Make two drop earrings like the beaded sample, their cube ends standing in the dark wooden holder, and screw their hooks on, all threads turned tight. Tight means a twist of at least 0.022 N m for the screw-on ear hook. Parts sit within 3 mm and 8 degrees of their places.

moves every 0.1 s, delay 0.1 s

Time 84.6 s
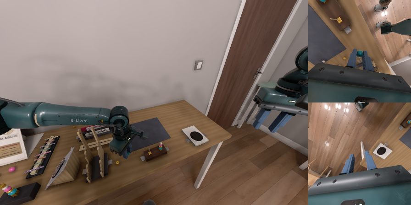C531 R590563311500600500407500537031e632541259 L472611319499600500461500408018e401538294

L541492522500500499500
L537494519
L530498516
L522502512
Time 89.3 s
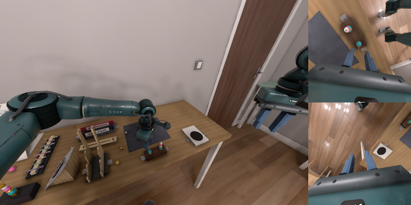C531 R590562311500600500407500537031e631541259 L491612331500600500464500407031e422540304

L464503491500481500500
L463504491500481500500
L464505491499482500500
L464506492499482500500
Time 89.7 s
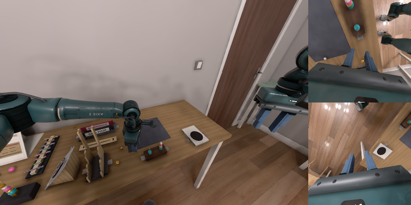C531 R590562311500600500407500537031e631541259 L476612327500600500491500400031e408539299

L464507492500481500500
L467510492500482500500
L473514493500484500500e481502486
L480519495500488501500
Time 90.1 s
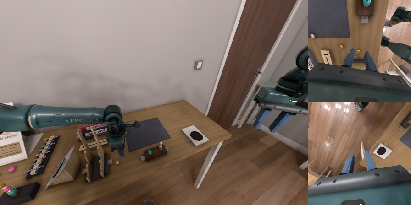C531 R590562311500600500407500537031e631541259 L461615323500600500519500402031e395540291

L487523497
L493523498
L497515500
L499508500
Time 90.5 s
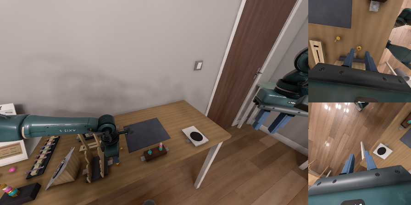C531 R590563311500600500407500537031e632541258 L455625321500600500529500404031e392545288

L500503500
hold
hold
L499504500
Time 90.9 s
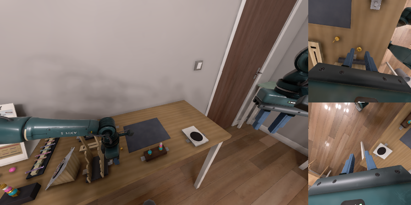C531 R590563311500600500407500537031e632541258 L454628321499600500529500404031e392546288

L499510500
L498516500
L498518500500500499500
L498515499
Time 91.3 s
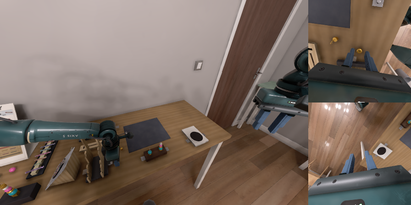C531 R590563311500600500407500537031e632541258 L454633321500600500529500404031e393548288

L498509500
L499504500
hold
hold
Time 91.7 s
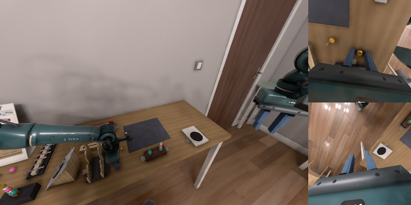C531 R590563311500600500407500537031e632541258 L453636321500600500529500404031e392550288

hold
L500500500500500500482
hold
hold
hold
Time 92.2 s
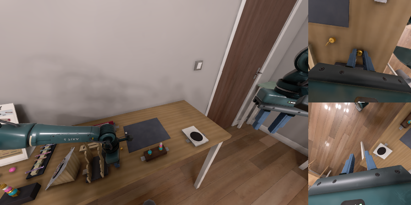C531 R590563311500600500407500537031e632541258 L453636321500600500529500404016e392550288

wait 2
L500497500500500500496
L500492500
L501482500
L502471501
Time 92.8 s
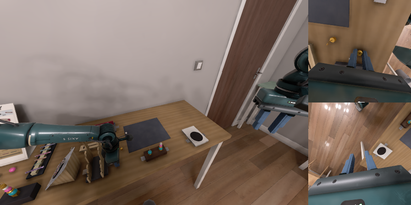C531 R590563311500600500407500537031e632541258 L453635321500600500529500404016e392549288

L506464502
L514461503e508478506
L526464506e517480513
L537473509
